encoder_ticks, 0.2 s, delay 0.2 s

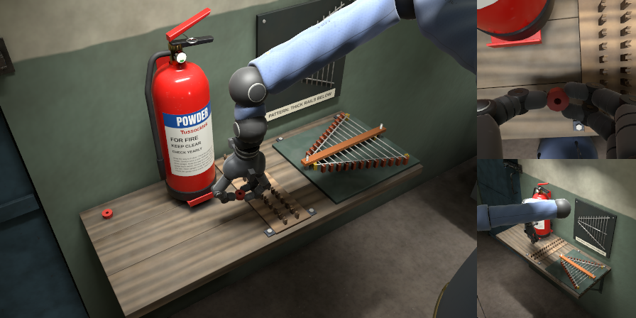R joints 87 67 -110 115 -67 -21 -90, 642 -463 81, 16 -8 -98, -69 -72 -5, 18, tips 0 -22 158, 15 19 160, -15 18 159. Torso joints 727. Base. Camera 289 333 925, 31 -71 -63, -92 -39 -2
3039,2806,800,3359,1285,1812,1028,18,0,-22,158,15,19,160,-15,18,159,727,0,0,2048

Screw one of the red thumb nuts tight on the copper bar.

3068,2931,783,3343,1305,1893,718,3,0,-9,152,15,7,154,-15,7,154,724,0,0,2048
